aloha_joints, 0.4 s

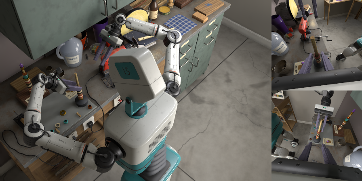R joints 117 58 -99 87 -42 79 126, 489 -195 257, 6 67 -74, 100 -8 0, 44. L joints 104 26 -102 75 -37 63 -64, 514 -29 168, -13 -70 -71, -98 18 0, 37. Torso joints 349. Base. Camera -377 598 1436, 38 -50 -78, -78 -63 2
[1.818, 0.455, -1.789, 1.314, -0.640, 1.092, -1.108, 0.29, 2.037, 1.011, -1.731, 1.524, -0.742, 1.384, 2.191, 0.34, 0.349, 0.000, 0.000, 0.000]

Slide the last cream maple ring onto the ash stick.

[1.826, 0.630, -1.823, 1.403, -0.645, 1.102, -1.153, 0.29, 2.038, 1.011, -1.731, 1.524, -0.741, 1.385, 2.192, 0.34, 0.348, 0.000, 0.000, 0.000]
